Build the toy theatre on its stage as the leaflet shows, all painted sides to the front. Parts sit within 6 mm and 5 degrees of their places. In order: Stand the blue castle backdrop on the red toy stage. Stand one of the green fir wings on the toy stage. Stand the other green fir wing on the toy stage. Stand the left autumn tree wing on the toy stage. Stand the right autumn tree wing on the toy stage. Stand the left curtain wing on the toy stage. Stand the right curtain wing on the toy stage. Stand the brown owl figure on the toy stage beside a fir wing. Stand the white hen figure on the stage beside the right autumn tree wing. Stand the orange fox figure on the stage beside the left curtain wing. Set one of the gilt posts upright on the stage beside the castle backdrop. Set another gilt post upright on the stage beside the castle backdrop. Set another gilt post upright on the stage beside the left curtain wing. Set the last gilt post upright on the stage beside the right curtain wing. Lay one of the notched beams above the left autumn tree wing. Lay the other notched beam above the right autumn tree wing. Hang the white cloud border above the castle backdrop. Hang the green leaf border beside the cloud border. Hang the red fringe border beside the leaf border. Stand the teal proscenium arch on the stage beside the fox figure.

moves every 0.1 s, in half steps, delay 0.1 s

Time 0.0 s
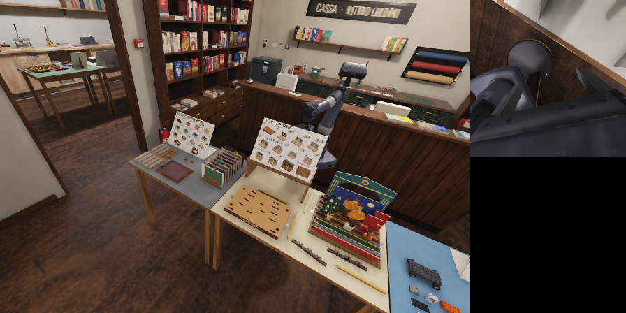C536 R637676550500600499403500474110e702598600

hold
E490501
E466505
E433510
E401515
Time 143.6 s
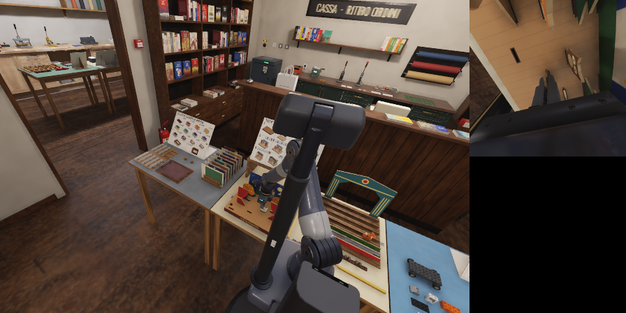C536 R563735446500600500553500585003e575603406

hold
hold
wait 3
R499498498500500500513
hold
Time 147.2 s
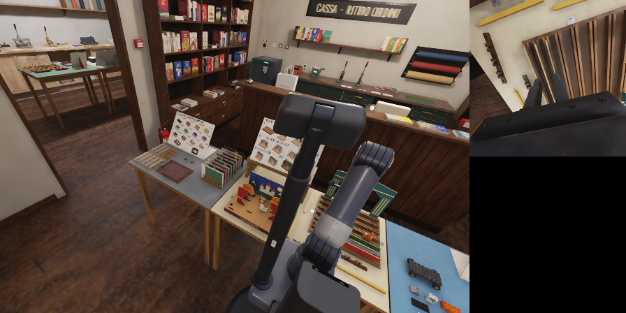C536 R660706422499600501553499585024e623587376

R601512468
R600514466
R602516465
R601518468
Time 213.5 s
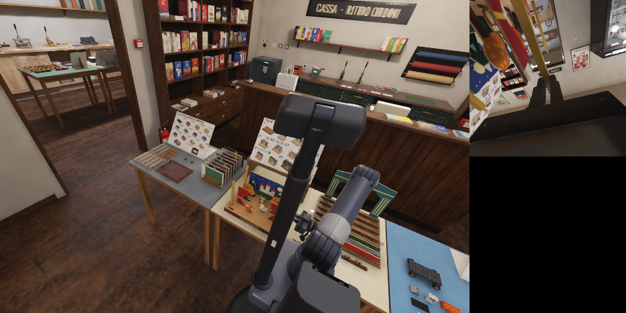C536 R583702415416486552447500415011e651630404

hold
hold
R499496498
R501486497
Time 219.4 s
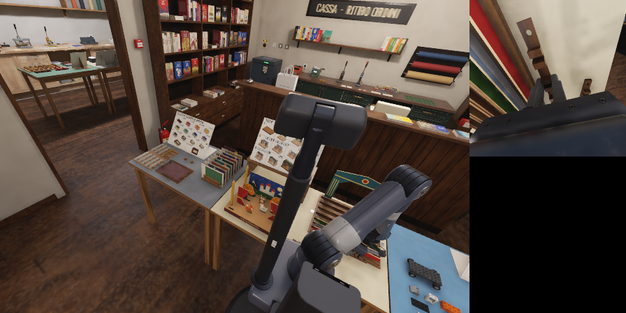C536 R666736385483598510452501412017e651599367

R428444553499480498500
R428448553500480500500
R427448556502480499500
R427450556501478497500
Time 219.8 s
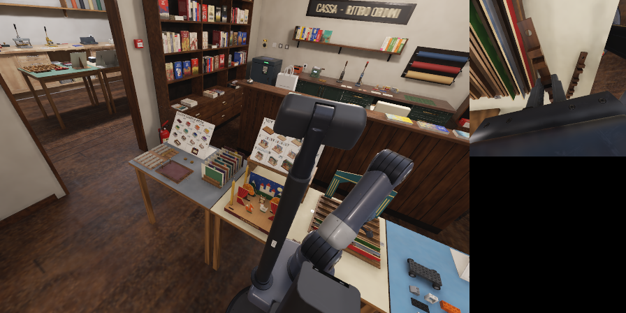C536 R648722398483598507468501405017e628587372

R425450557501478497500
R427452556502478499500
R428452555502478499500
R428452555500478500500
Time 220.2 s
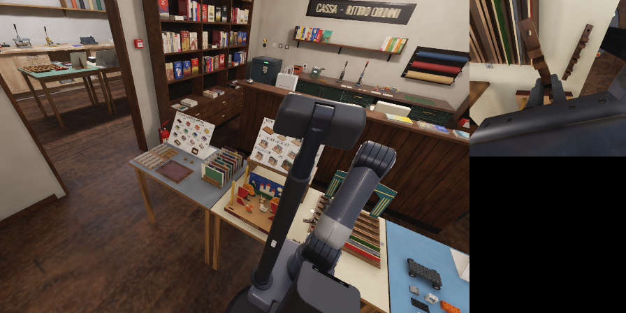C536 R634713409485599505483502402017e616583371

R425452557499478498500
R422452556501478497500
R421452554502478499500
R421452552500476500500
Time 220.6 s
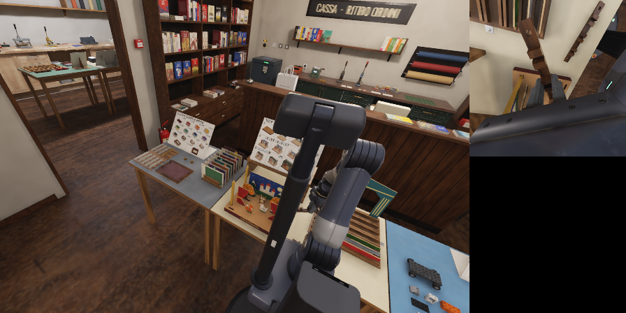C536 R617702421486599502500502400017e605580369

R420456550499476498500
R418458549499474498500
R417460547500474500500
R417462547498474501500
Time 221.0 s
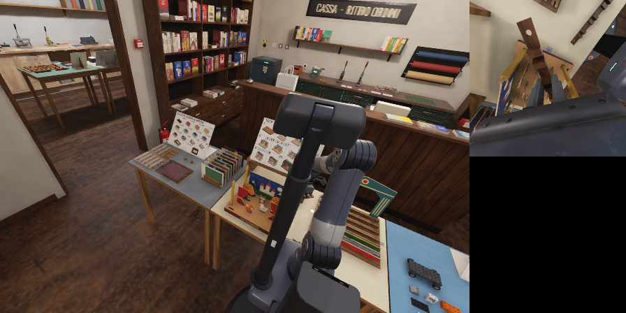C536 R598692432488599499519501402017e597579369

R415464547498472501500
R414472550499470503500
R412476551499470504500
R413480553498472505500
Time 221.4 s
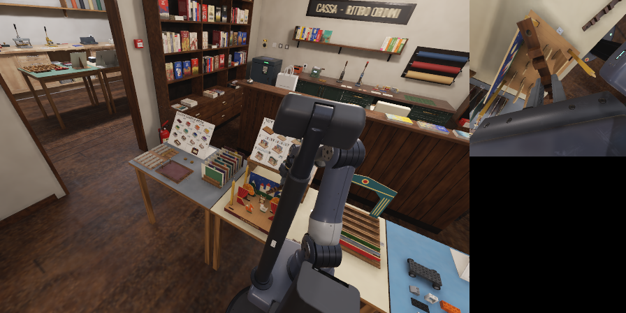C536 R579685442489599495539500408017e591581374

R413482553497472503500
R411484553497470503500
R412486551498470505500
R413488553498470505500
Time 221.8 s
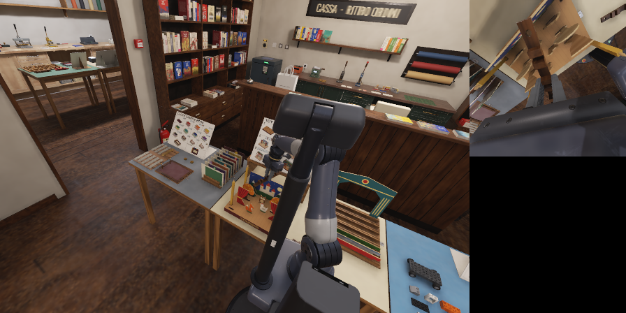C536 R559681454489599490559499419017e584586385

R413490553498470505500
R413494553498470505500
R416502549498472505500
R426516543499476504500
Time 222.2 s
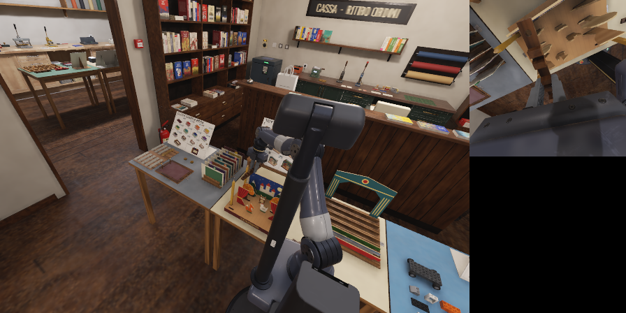C536 R539679466488598485576499435017e574596398

R442530534499480504500
R468530518499488503500
R487526507
R498514501
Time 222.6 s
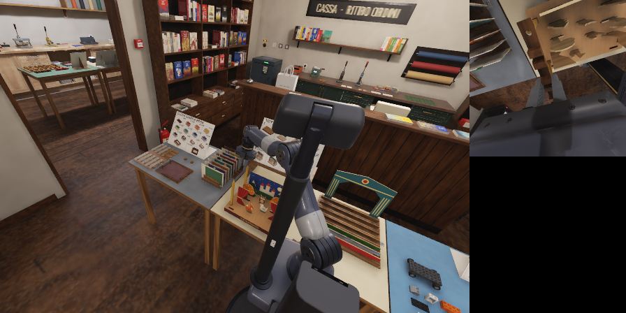C536 R526684473489598482585500447017e566608408

hold
hold
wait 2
R503498497
hold
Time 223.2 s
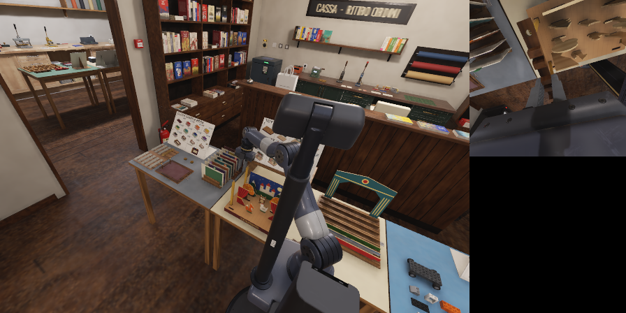C536 R526686474488598482585500447017e566609408

R503496497
hold
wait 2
R501500497
hold
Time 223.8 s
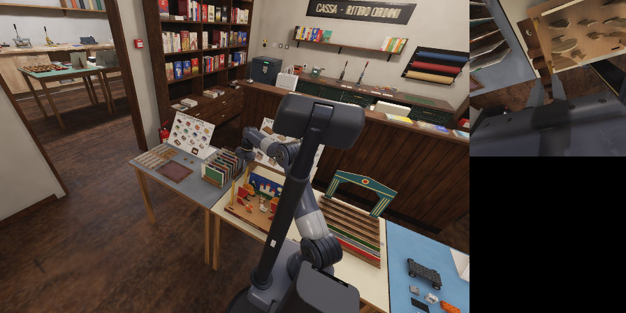C536 R526686473488598482585500447017e566609408

R501504497
R501506497
R501508497
R501508497
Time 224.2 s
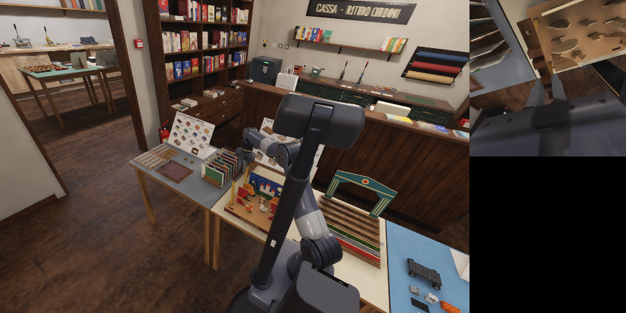C536 R526688473488598482585500447017e566609408

R501510497
R501510497
R501508497
R501508497
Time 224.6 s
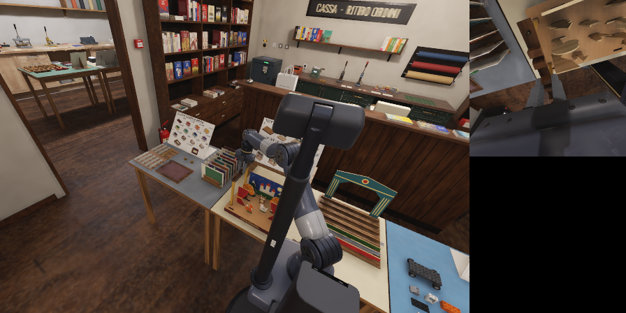C536 R526690473488598482585500447017e566610409

R501508497
R501508497
R501508497
R501510497
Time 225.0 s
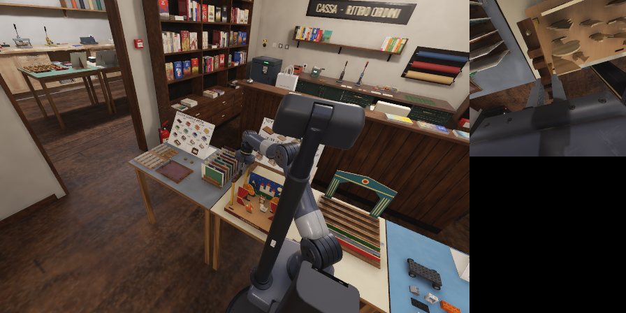C536 R526692473488598482585500447017e566610409

R501506497
hold
hold
R501498497
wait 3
R501498497500500500513
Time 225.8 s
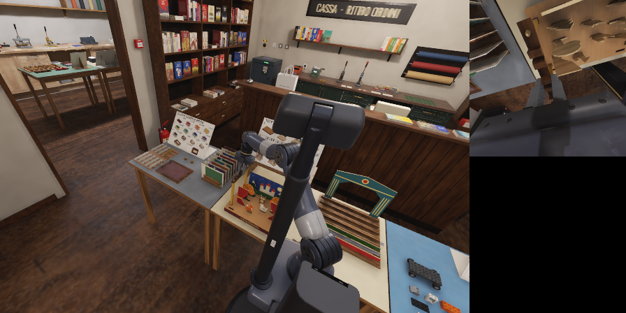C536 R526693473488598482585500447017e566611409

hold
hold
hold
R502494499
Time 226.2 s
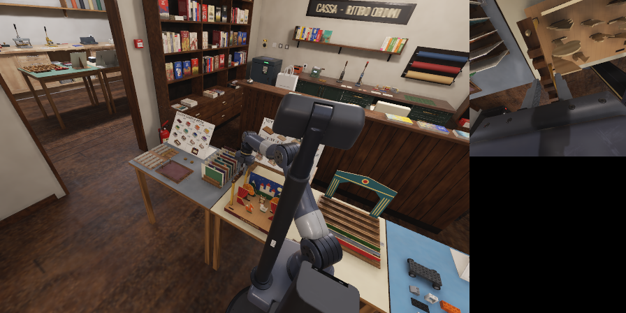C536 R526693473488598482585500447030e566611409

R502482499
R503472497
R506468494501498502500
R513468489501494502500
